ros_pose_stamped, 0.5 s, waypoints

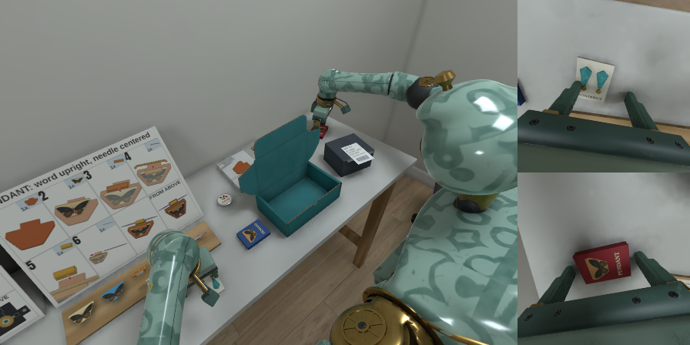R 731 -297 815, 12 6 -99, -40 91 0, 101. L 495 386 817, 16 -5 -99, 10 99 -3, 74. Base. Camera 160 382 1430, 61 -39 -69, -61 -79 -10
right_pose: {position: {x: 0.7308, y: -0.2967, z: 0.8153}, orientation: {x: -0.206, y: 0.976, z: 0.015, w: 0.064}}
right_gripper: {position: 0.1010}
left_pose: {position: {x: 0.4949, y: 0.3859, z: 0.8168}, orientation: {x: 0.048, y: 0.995, z: -0.019, w: 0.082}}
left_gripper: {position: 0.0737}
base: {forward: 0.0000, left: 0.0000, turn_left: 0.000}

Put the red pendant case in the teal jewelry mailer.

right_pose: {position: {x: 0.7318, y: -0.2963, z: 0.8156}, orientation: {x: -0.207, y: 0.976, z: 0.014, w: 0.063}}
right_gripper: {position: 0.0780}
left_pose: {position: {x: 0.4949, y: 0.3865, z: 0.8310}, orientation: {x: 0.049, y: 0.995, z: -0.013, w: 0.080}}
left_gripper: {position: 0.0740}
base: {forward: 0.0001, left: 0.0000, turn_left: 0.000}
